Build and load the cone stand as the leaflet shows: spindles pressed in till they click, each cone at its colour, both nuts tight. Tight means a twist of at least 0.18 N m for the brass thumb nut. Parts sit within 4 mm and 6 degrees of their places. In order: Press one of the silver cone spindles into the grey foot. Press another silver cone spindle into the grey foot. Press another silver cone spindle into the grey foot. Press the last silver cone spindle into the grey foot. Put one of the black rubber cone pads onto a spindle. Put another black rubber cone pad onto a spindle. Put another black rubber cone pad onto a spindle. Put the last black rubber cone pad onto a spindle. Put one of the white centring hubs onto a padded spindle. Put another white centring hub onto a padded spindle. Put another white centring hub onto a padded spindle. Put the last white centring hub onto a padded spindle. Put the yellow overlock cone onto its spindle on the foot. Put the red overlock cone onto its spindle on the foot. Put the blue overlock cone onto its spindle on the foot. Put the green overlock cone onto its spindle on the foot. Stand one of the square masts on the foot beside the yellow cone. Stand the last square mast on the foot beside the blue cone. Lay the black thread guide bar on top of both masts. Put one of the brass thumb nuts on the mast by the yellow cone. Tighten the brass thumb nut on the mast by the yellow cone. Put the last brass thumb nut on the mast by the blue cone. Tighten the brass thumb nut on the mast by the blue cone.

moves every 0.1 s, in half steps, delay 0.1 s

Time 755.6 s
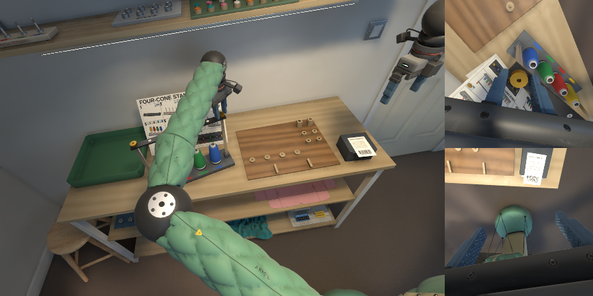C549 R624612382500600500592500540110e748561357 L483643414500600500444500417034e460601289

L499498497500394500500
L499496497500394500500e512492516
L502498496500396500500
L502496496500394500500e513490514
L501496498500394500500
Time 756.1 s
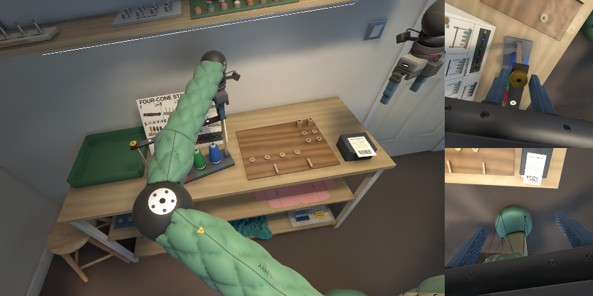C549 R624612383500600500592500540110e748561358 L483643414500600500542500409034e461597288

L501496498500396500500e515488515
L502498496500394500500
L499496497500392500500e513490514
L499498497500394500500
L499496497500418500466e513492514
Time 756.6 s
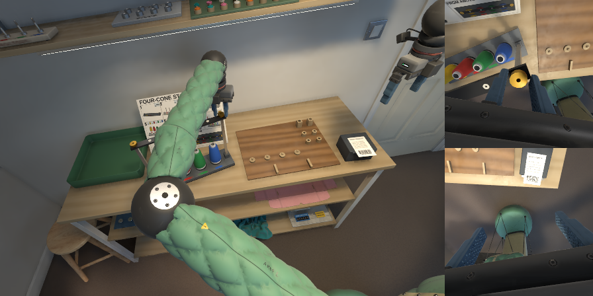C549 R624612383500600500592500540110e748561357 L483643414500600500600500497034e463591288

L499498497500460500500
hold
L502496496
L502496496500526500500
L500496496500568500500e502520517
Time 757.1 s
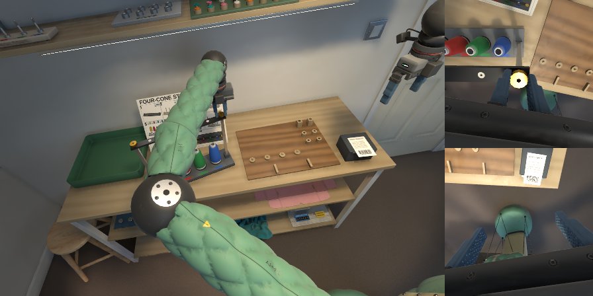C549 R624612383500600500592500540110e748561357 L483643414500600500600500507025e464591288

L499496497501596498500
L499496497501608498500e499528518
L501496498500604500500
L504496497500606500500e502524517
L502496496500606500500
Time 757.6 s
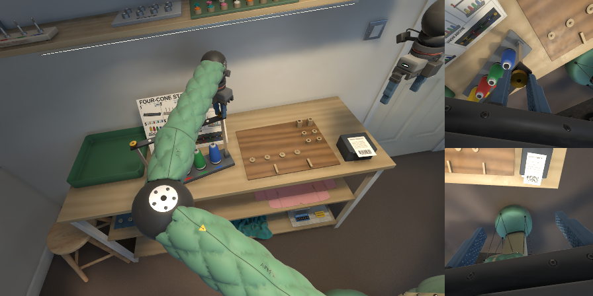C549 R624612383500600500592500540110e748561357 L483643414500600500562500421025e462595288

L502496496500606500500e503522520
L501496498500608500500
L501496498500604500500e503524520
L500496496500606500500
L500496496500608500500e504520518
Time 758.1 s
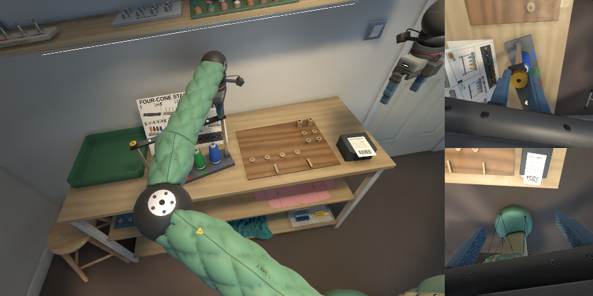C549 R624612383500600500592500540110e748561357 L483643414500600500465500406025e460600289

L499496497498606499500
L501496498498606499500e507520520
L502496496500606500500
L502496496500594500510e505518516
L499496497500556500509
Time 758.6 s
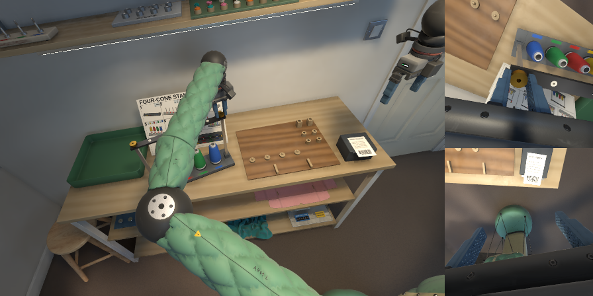C549 R624612383500600500592500540110e748561357 L483643414500600500403500477025e459604289

L499496497500518500500
hold
L501500498500490500500
L501498498500450500500e510500515
L502498496500412500500
